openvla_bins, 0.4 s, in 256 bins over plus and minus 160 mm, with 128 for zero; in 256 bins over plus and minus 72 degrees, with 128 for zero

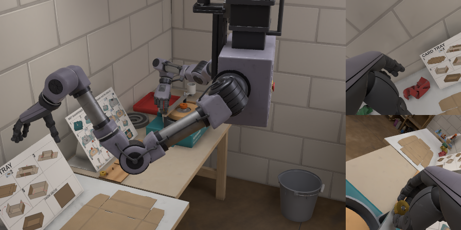R -37 -23 2419, 1 90 43, -24 42 -87, 23, tips 15 26 124, 22 64 124, 5 64 124, -11 40 65, -27 38 59. L -412 69 1439, 1 90 43, 97 9 -22, 96, tips 15 12 123, 26 -105 124, 5 -106 125, -16 -106 122, -40 -102 103. Base. Camera 1202, -1 -90 -43

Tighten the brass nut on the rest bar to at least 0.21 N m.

128 128 128 129 162 144 16 129 136 124 128 123 126 128 124 126 128 128 126 128 128 126 128 128 128 128 128 128 255 128 128 128 128 128 128 128 128 128 128 128 128 128 128 128 128 128 128
